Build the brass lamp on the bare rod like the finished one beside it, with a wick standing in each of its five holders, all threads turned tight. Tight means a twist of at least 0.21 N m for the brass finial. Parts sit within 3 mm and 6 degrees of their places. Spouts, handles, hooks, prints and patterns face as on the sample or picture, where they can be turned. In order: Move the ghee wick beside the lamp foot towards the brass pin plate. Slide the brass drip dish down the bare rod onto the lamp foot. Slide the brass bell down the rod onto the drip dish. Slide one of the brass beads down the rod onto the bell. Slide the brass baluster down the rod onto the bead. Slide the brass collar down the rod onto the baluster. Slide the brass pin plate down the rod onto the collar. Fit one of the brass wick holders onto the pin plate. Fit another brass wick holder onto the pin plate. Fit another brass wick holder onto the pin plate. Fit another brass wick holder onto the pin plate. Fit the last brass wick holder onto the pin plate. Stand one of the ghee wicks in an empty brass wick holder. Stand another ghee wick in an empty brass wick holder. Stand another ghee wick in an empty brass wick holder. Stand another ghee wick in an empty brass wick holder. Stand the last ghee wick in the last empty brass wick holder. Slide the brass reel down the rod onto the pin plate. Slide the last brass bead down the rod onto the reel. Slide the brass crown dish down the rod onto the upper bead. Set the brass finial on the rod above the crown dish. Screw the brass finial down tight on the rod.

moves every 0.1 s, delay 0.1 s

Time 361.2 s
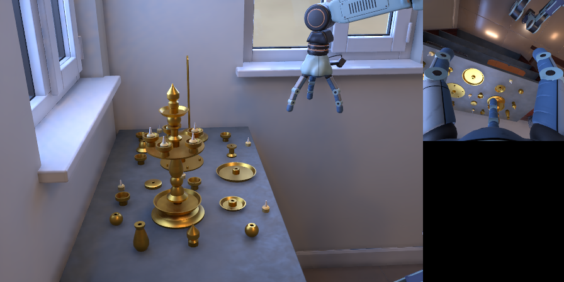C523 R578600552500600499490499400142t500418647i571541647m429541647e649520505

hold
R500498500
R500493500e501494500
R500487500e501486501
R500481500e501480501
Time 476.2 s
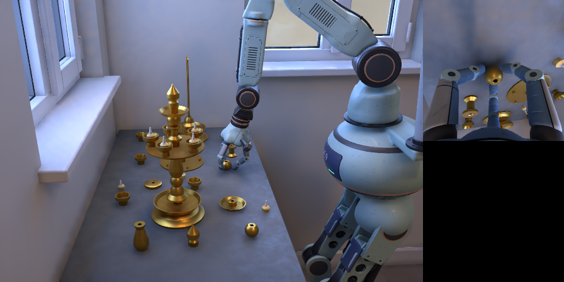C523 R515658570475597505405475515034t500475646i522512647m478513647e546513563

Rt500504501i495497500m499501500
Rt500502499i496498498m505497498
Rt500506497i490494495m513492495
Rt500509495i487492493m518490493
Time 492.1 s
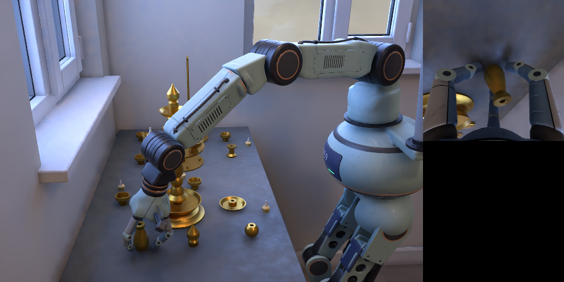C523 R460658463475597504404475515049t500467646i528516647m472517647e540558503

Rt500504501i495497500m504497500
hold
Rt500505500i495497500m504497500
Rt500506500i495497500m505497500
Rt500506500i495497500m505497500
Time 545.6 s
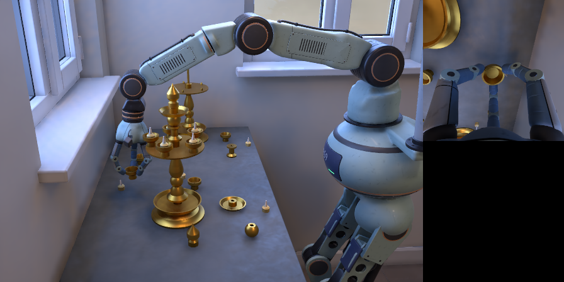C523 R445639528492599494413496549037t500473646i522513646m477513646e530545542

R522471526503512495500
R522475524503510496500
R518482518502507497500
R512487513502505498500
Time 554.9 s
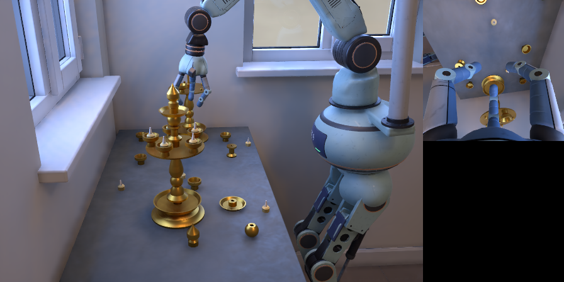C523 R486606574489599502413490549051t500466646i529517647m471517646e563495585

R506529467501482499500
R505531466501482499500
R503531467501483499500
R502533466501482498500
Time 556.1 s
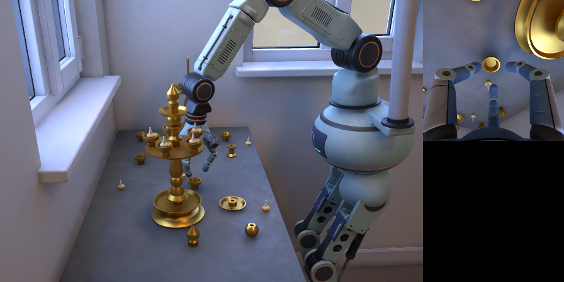C523 R489646536494600502401494486051t500466646i529517647m471517646e546520562

hold
hold
hold
R501506501
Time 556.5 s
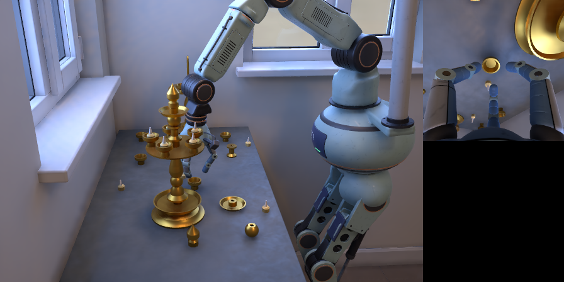C523 R489646536493600501401494486051t500466646i529517647m471517646e546520562

R502513502
R502518502
R502519502
R501516502499499500500
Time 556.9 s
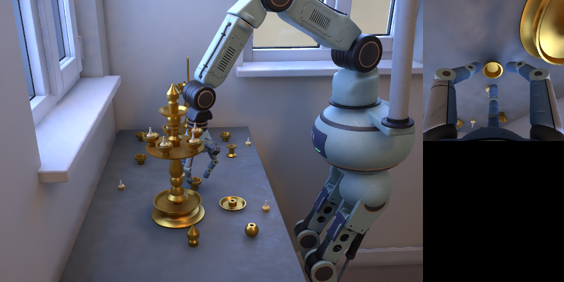C523 R490652537493600501401494486051t500466646i529517647m471517646e544522561

R500511501
R500505500
hold
hold
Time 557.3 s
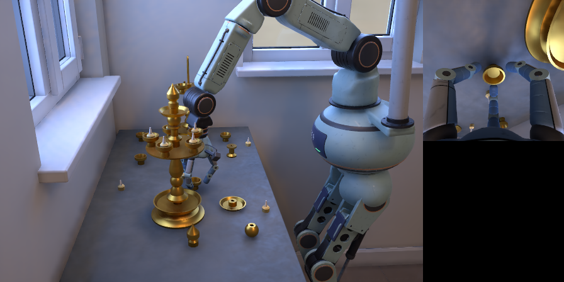C523 R490656537493600500401494485051t500466646i529517647m471517646e542525561

Rt500504500i496498500m504497500
hold
Rt500504500i496498500
Rt500504500i496497500m504498500
Rt500504500i496497500m504498500
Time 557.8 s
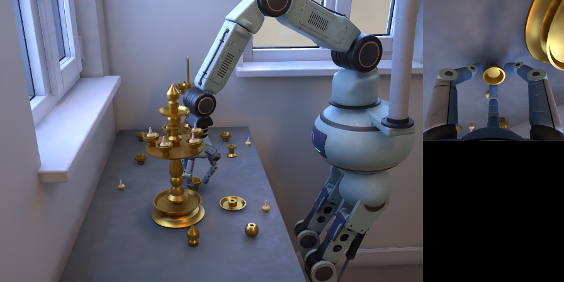C523 R490656537493600500401494485043t500471646i525515646m474515646e542525561

Rt500504500i496497500m504498500
Rt500501500i498499499m502499499
Rt500505498i492496497m507496497
Rt500509496i487493494m513493494
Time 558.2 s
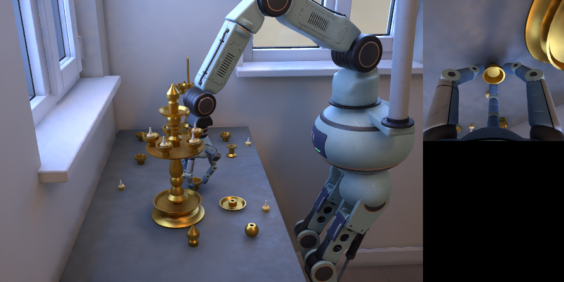C523 R490656537493600500401494485039t500473647i524513647m476514647e542525561

Rt500511496i486492494m514492494
Rt500510496
hold
hold
R499491505500503500500
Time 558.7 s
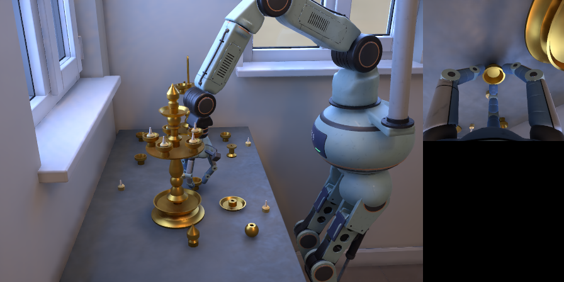C523 R490656537493600500401494485036t500474646i523513646m477513646e542525561

R497480511500506500500
R494470521500509500500
R491466530500512499500
R489464536500515499500
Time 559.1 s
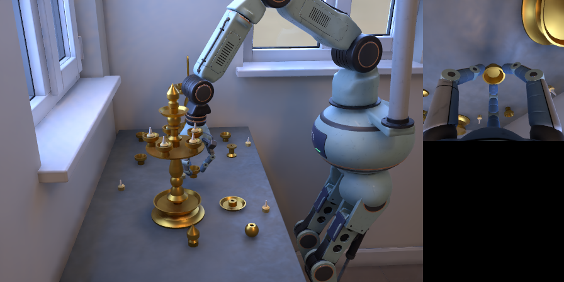C523 R487644546494600501400494498036t500474646i523513646m477513646e545517567

R488464539500516499500
R487466540500518499500
R486468540500519499500
R487470539500518500500
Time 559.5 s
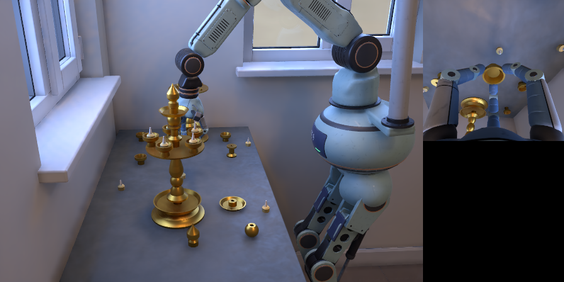C523 R483631561495600502402495521036t500474646i523513646m477513646e548511575

R486470539500518500500
R487472537500519499500
R486472536500519499500
R487474535501519500500
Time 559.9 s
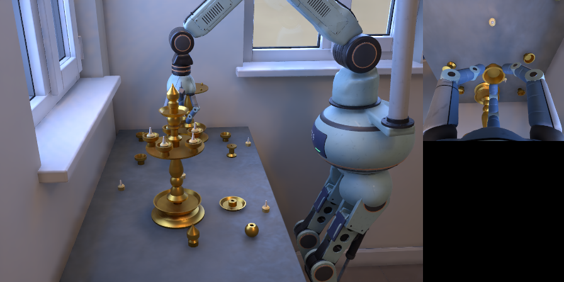C523 R476616579497600502414496551036t500474646i523513646m477513646e550506586

R487474535501519500500
R487474535501518500500i486494495
R487475535501518500500
R487475535500519500500
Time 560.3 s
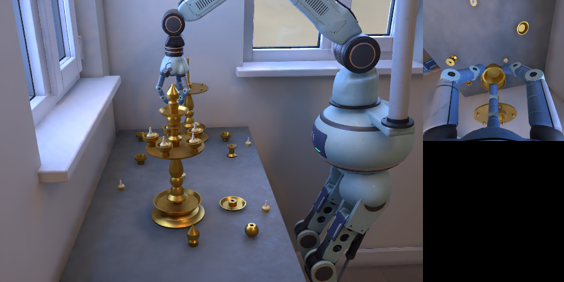C523 R470605595498600504431496573036t500474646i523513646m477513646e550506592

R487475536500519499500
R488476537501518499500
R488477538501519500500
R490477540501519500500
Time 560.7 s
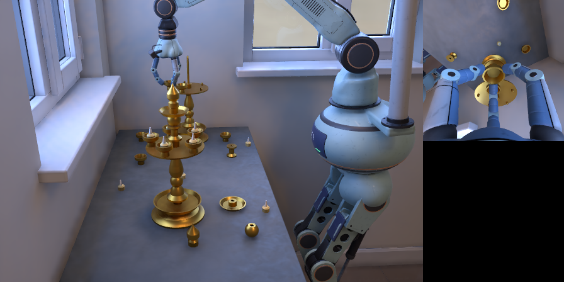C523 R466596609500600504451496587036t500474646i523513646m477513646e549508598

R493478543501519500500
R498482546501519500500
R504488548501518501500
R513496549502517500500
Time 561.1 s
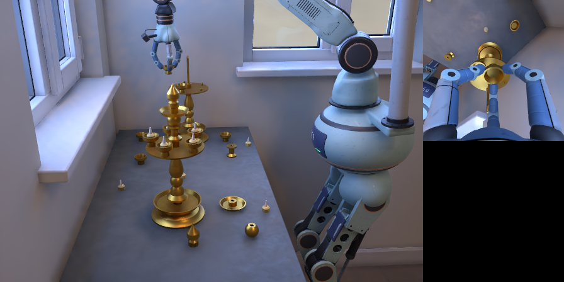C523 R463587628501600505479496598036t500474646i523513646m477513646e547511606

R520504548502517500500
R523516542501516500500
R524525537501515500500
R518528525501511500500
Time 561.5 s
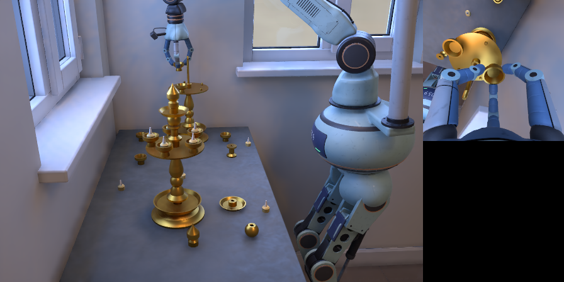C523 R474593650503600506507494600036t500474646i523513646m477513646e550510616

R510525512501507500500
R504516505501504500500i487492494
R501507501
hold
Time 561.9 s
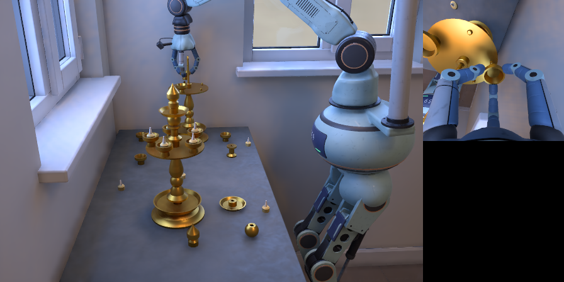C523 R476600654503600506514493599036t500474646i523513646m477513646e550511618

hold
R500500500
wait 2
R499500500
R498501498500501501500
R497502497
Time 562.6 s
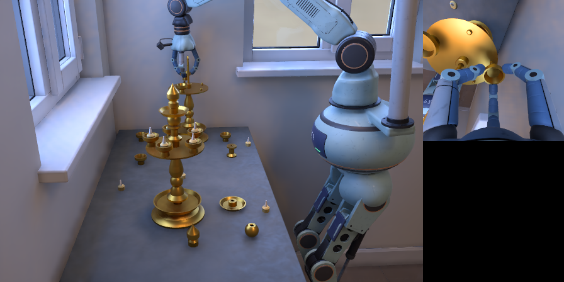C523 R476600653503600507514493599036t500474646i523513646m477513646e550511618

R498503497500500501500
R499504498
R500504499500500501500
R500504500
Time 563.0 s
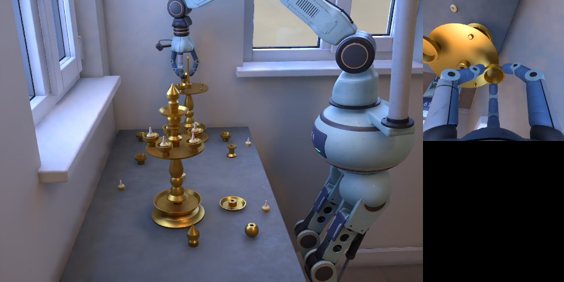C523 R475602652502600507514493599036t500474646i523513646m477513646e550511617

R500504500
R500505500
R500504500
Ri486494494m513493495
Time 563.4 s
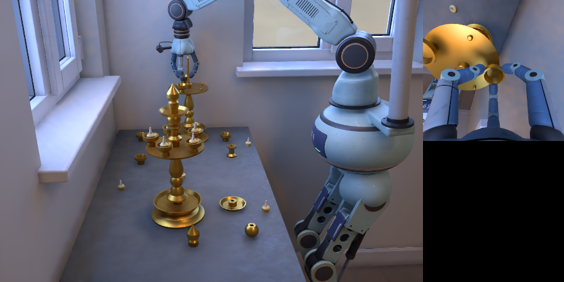C523 R475604652501600507515493599036t500474646i523513646m477513646e550511617

hold
hold
Rt500506498i492496497m508496497
Rt500501500i499499500m502499500
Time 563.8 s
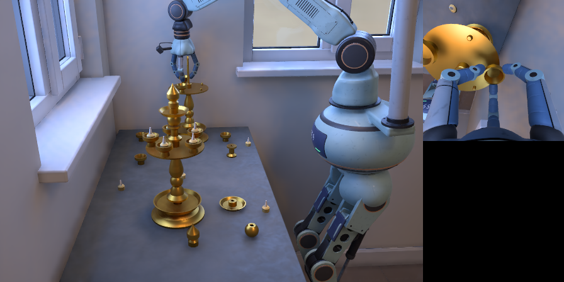C523 R475604652501600507515493599037t500474646i523513646m476513646e550511617

Rt500498500i502501500m499501500
Rt500496500i503501500m497502500
Rt500496500i503502500m496502500
Rt500497500
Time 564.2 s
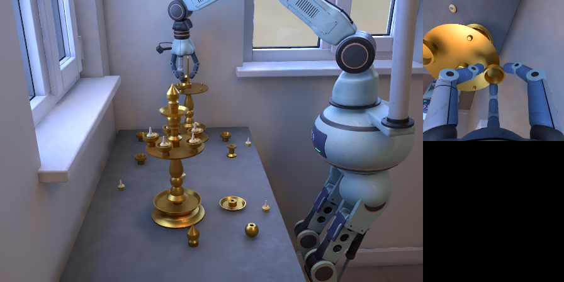C523 R475604652501600507515493599044t500471646i526515647m473515646e550511617

Rt500498500i502501500
Rt500498500i502501500
hold
R500498500
hold
Rt500499500
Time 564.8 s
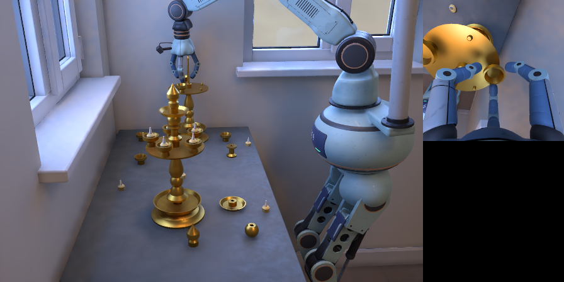C523 R475604652501600507515493599049t500468646i528516647m472516647e550511617

R500499500
hold
R500500500
R500497499
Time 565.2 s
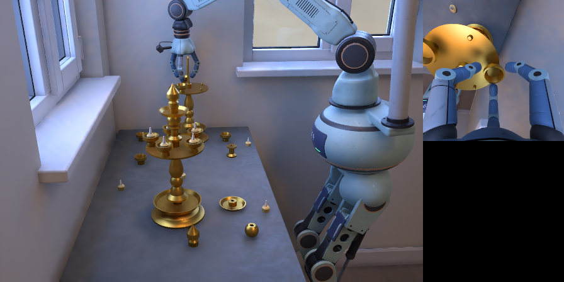C523 R475603652501600507515493599049t500467646i528517647m472516647e550511617

R499488497
R498476495
R497466491
R496460487500498500500t500499500i501500500m499501500
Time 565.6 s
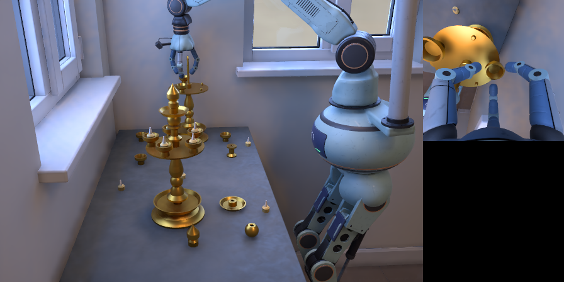C523 R475596651501600507514493599049t500467646i528517647m472516647e552508616

R495456481500494499500
R497458475500490499500
R505468469499488500500
R515480465499487500500
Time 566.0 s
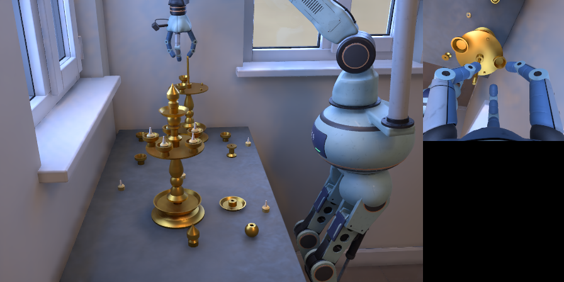C523 R473580643501600507506493600051t500466646i529517647m471517647e554504612

R527494465499485500500
R535507467499484500500
R539516471499483500500
R539522476499482500500
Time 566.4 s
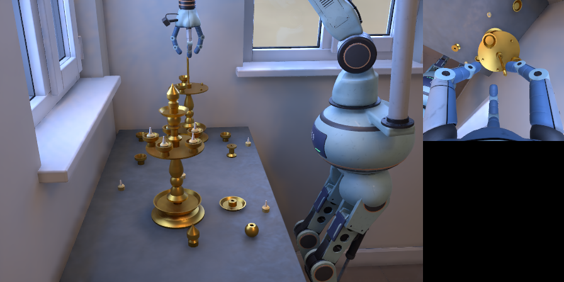C523 R486578626498600506481494598051t500466646i529517647m471517647e570490602

R538527481499482499500
R537531487499482499500
R533535494499482499500
R530539500499482498500
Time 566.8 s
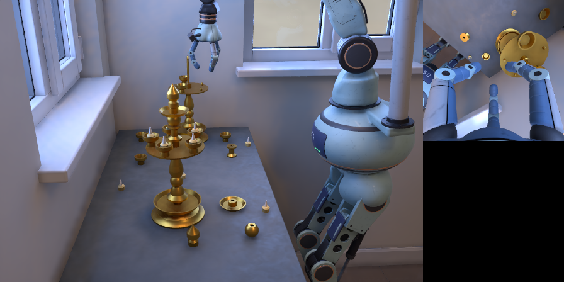C523 R502590619497600504455495589051t500466646i529517647m471517647e578485599

R526544506499482497500
R521547512499483497500
R515547516499485498500
R511548517499485498500
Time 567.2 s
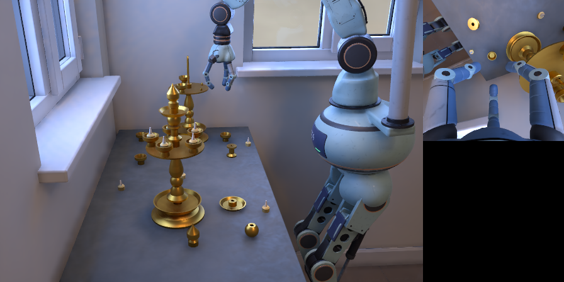C523 R513609623499600503433498574051t500466646i529517647m471517647e573489603

R508549517499486499500
R505549515499488500500
R503550513500492500500
R502546509
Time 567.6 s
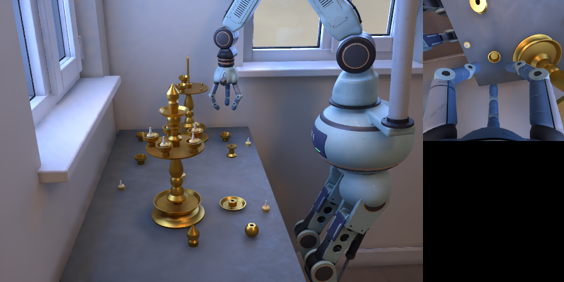C523 R516628629500600501421500561051t500466646i529517647m471517647e563496609

R501536505500499500500
R501525502
R500513500
hold
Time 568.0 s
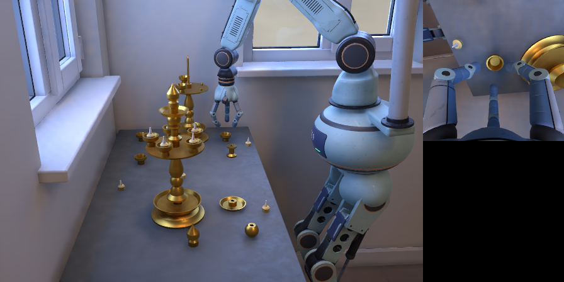C523 R516645632501600501419500558051t500466646i529517647m471517647e554506614

hold
R500500500
hold
hold
R499507499
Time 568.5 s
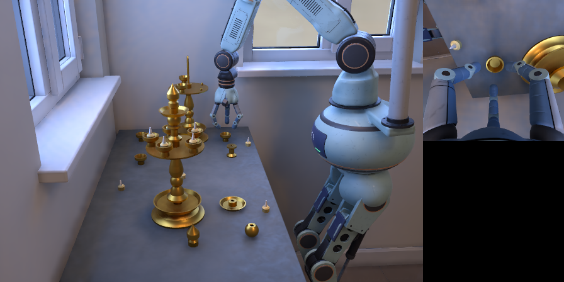C523 R516646631501600501419500558051t500466646i529517647m471517647e553506614

R499514499
R498518499
R498518500
R499516500
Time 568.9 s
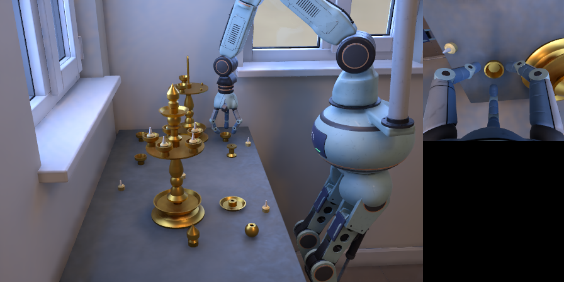C523 R515652631501600501419500558051t500466646i529517647m471517647e550510615

R500511500
R500506500
hold
hold
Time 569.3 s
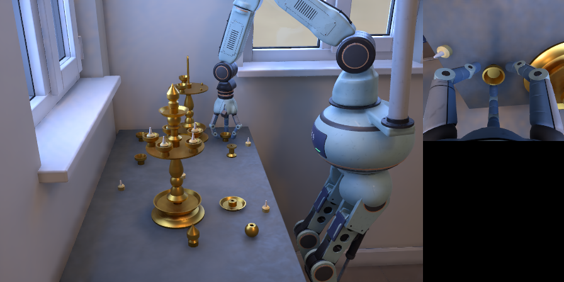C523 R515656631501600501419500558051t500466646i529517647m471517647e547514616

Rt500504500i495498500m504497500
hold
Rt500504501i495497500m504497500
Rt500504501i495497500m504498500
Rt500505500i495497500m505498500
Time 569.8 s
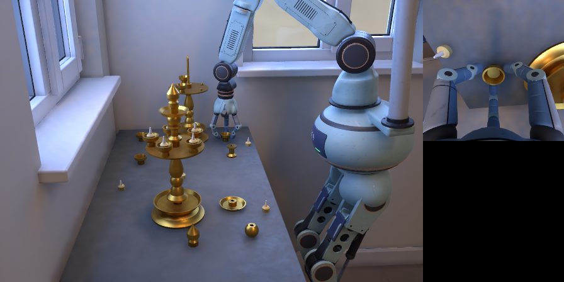C523 R515656631501600501419500558042t500470647i524514647m475514647e547514616

Rt500506500i498499500m502499500
Rt500503499i496498499m504498499
Rt500507497i491494496m509495496
Rt500510495i485491493m514491493
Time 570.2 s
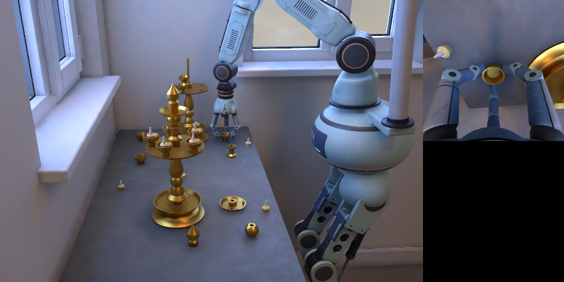C523 R515656631501600501419500558038t500473647i523513647m476514647e547514616

Rt500511495m515491493
Rt500511496i485492493m514492494
hold
hold
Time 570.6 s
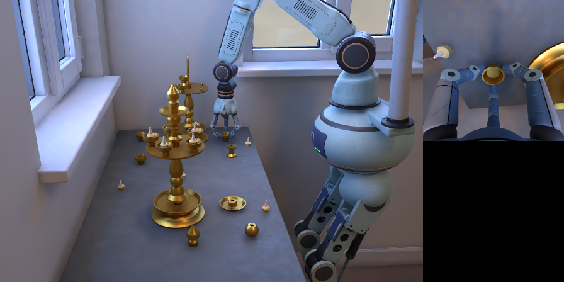C523 R515656631501600501419500558036t500474646i522513647m477513646e547514616

R500489499
R499477498501499500500
R497466496
R495457493500499500500
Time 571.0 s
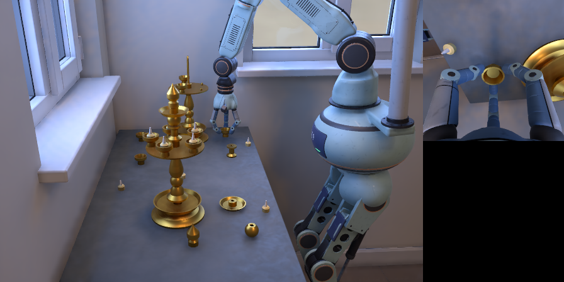C523 R515649631501600502418499558036t500474646i522513646m477513646e550510615

R491452489500498501500
R488450486500498501500
R485451484500498501500
R482454483500498501500
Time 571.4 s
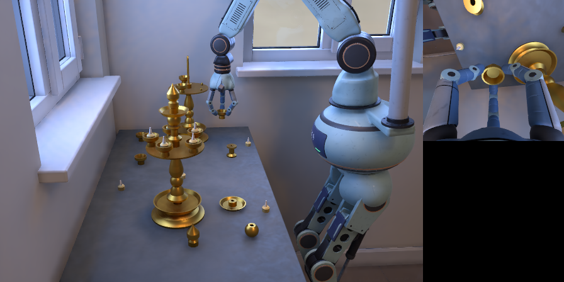C523 R511628625499600502417498556036t500474646i522513646m477513646e560498608

R479455482500497501500
R476456481500497501500
R473458483500498500500
R470461486500498500500
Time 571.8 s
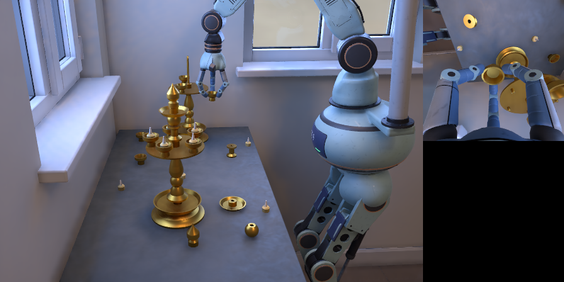C523 R501609617497600502415496552036t500474646i522513646m477513646e568491602

R464462490500497500500
R461465495500497499500
R459473504499498499500
R456479515499498499500
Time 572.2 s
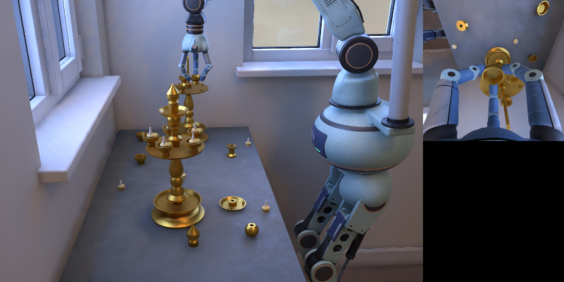C523 R486592614498600502413497549036t500474646i522513646m477513646e566493600

R459489528500498499500
R466501537500498499500
R473512542500498500500
R479521539500498500500
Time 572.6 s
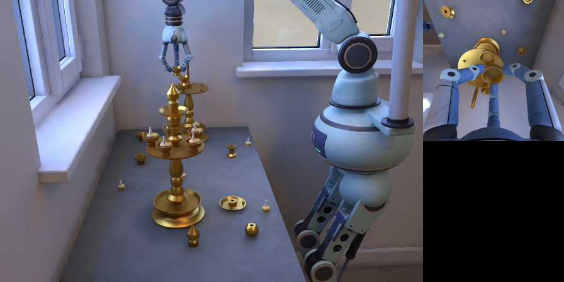C523 R468590629500600501411500546036t500473646i521514646m477514646e550508608

R486525529i488490494
R493524516501499501500
R498515506
R500506502
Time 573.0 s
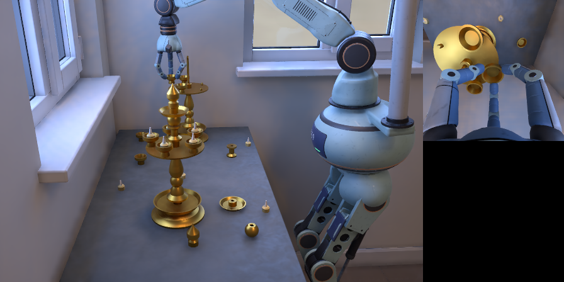C523 R464599637500600501410500544036t500473647i521513646m478514646e545515612

R500501500500500500500m512490495
hold
hold
R500501501
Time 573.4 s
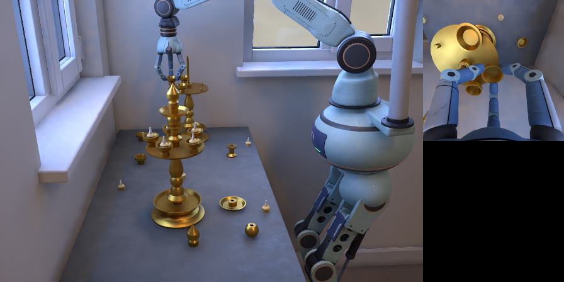C523 R464600638500600502410500544036t500473647i521513646m478514646e544516613

R500503502499500501500
R501505502498500501500
R501505501
R500505500
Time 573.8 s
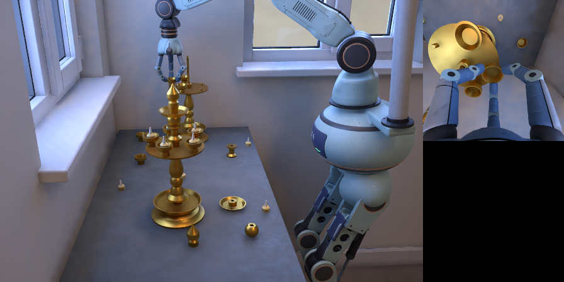C523 R464602638499600500410500544036t500473647i521513646m478514646e545516613

R500506499
R500504500
R500502500i489489494m512490494
hold
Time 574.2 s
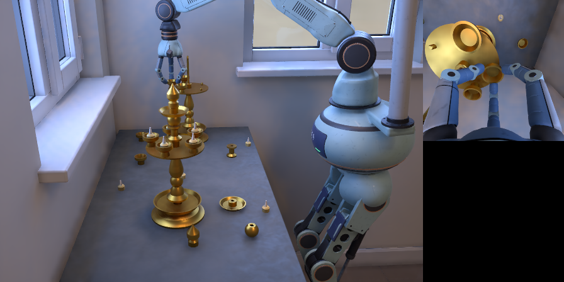C523 R464603638499600500410499544036t500473647i521513646m478514646e544517614

hold
R500500500
hold
Rm511490495
